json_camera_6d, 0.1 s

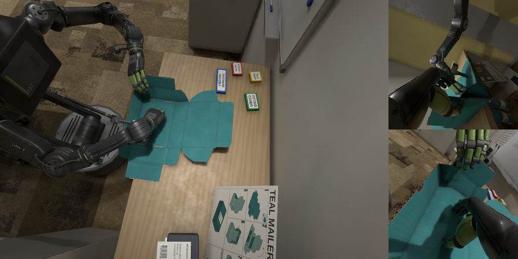R -182 -25 943, -2 37 93, 28 -89 36, 70, tips 15 3 124, 21 88 125, 4 88 125, -12 90 122, -27 88 109. L -217 -189 919, 42 74 53, 23 -65 73, 57, tips 14 -10 124, 21 -82 126, 4 -82 125, -13 -82 121, -27 -85 109. Base. Camera 1689, 4 -37 -93
{"right": {"position": [-0.182, -0.025, 0.943], "rotation": [-0.961, -0.265, 0.083, 0.277, -0.891, 0.359], "gripper": 0.070, "thumb": [0.015, 0.003, 0.124], "index": [0.021, 0.088, 0.125], "middle": [0.004, 0.088, 0.125], "ring": [-0.012, 0.090, 0.122], "little": [-0.027, 0.088, 0.109]}, "left": {"position": [-0.217, -0.189, 0.919], "rotation": [-0.878, 0.182, 0.443, 0.231, -0.649, 0.725], "gripper": 0.057, "thumb": [0.014, -0.010, 0.124], "index": [0.021, -0.082, 0.126], "middle": [0.004, -0.082, 0.125], "ring": [-0.013, -0.082, 0.121], "little": [-0.027, -0.085, 0.109]}, "base": [0.000, 0.000, 0.000]}

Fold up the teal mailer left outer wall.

{"right": {"position": [-0.185, -0.016, 0.959], "rotation": [-0.960, -0.270, 0.075, 0.278, -0.888, 0.366], "gripper": 0.069, "thumb": [0.015, 0.006, 0.124], "index": [0.021, 0.088, 0.126], "middle": [0.004, 0.089, 0.126], "ring": [-0.012, 0.089, 0.122], "little": [-0.027, 0.091, 0.108]}, "left": {"position": [-0.219, -0.157, 0.916], "rotation": [-0.889, 0.179, 0.421, 0.192, -0.689, 0.699], "gripper": 0.054, "thumb": [0.014, -0.014, 0.124], "index": [0.021, -0.082, 0.126], "middle": [0.004, -0.082, 0.125], "ring": [-0.013, -0.082, 0.121], "little": [-0.027, -0.084, 0.109]}, "base": [0.000, 0.000, 0.000]}
